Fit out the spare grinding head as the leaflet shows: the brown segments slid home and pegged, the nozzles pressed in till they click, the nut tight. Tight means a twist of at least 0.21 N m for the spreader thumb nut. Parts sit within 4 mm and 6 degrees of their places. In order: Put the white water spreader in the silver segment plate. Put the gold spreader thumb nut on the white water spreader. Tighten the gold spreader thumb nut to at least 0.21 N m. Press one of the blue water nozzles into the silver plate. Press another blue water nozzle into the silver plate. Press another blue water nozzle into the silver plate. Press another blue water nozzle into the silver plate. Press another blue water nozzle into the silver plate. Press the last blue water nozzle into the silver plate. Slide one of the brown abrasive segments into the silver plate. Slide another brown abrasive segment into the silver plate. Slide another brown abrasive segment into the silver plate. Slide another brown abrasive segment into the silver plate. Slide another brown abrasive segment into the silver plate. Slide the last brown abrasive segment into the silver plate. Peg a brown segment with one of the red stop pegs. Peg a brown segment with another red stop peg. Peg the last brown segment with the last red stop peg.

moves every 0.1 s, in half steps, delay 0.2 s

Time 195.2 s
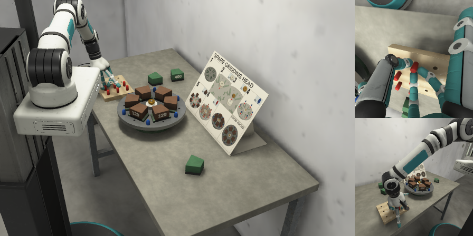C535 R416759674523596481538509592020t500481646i609465633m510515645r489514646l390464632e404636604

Rm500500501l497499497
hold
hold
R503498498
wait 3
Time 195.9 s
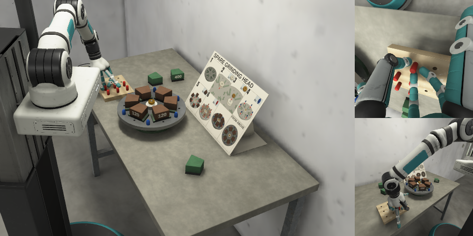C535 R416759674523596481538509592024t500480646i611464631m512516647r488516646l389464631e404636604

Rt500502500i502499498m498497499r501498500l499500499
Rt500504500m497495499r503496500
Rm497496500
Rt500504500m497496500r503496500l498499498
Rt500504500i502499498m497496500r503496500
Rt500504500m497496500r503496500
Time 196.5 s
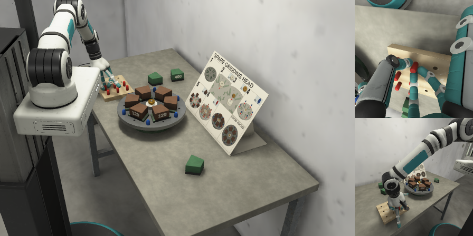C535 R416759674523596481538509592017t500483646i611464631m509513646r490513647l390464632e404636604

Rt500501500m500499500r502498500
Rt500503498i501500499m498497498r502497498l499500499
Rt500506496i498501502m496495496r504495496l502501502
Rt500509495i494502505m495494495r505494495l506502505
